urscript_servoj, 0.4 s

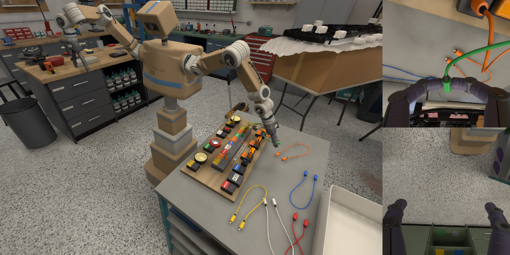R joints 147 10 -146 66 -84 64 31, 430 -290 1221, 2 0 -100, 0 100 0, 126, tips 0 -74 146, 0 74 147. L joints 145 52 109 94 3 3 126, 52 800 941, -16 46 -87, -95 -32 0, 8, tips 0 13 130, 0 -11 131. Torso joints 525. Base. Camera 856 840 1551, -64 -48 -60, -60 80 0
servoj([2.5665, 0.1712, -2.5459, 1.1580, -1.4725, 1.1144, 0.5435]) # right
rq_move(0) # right
set_thumb([0.000, -0.074, 0.146]) # right
set_index([0.000, 0.074, 0.147]) # right
servoj([2.5372, 0.9130, 1.9101, 1.6403, 0.0550, 0.0519, 2.2057]) # left
rq_move(240) # left
set_thumb([0.000, 0.013, 0.130]) # left
set_index([0.000, -0.011, 0.131]) # left
set_torso([0.525])
set_base([0.000, 0.000, 0.0000])

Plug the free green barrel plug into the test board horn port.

servoj([2.5659, 0.1719, -2.5470, 1.1575, -1.4718, 1.1143, 0.5426]) # right
servoj([2.4909, 0.7707, 1.8995, 1.7215, 0.0571, 0.1018, 2.0898]) # left
rq_move(255) # left
set_thumb([0.000, 0.003, 0.124]) # left
set_index([0.000, 0.004, 0.121]) # left
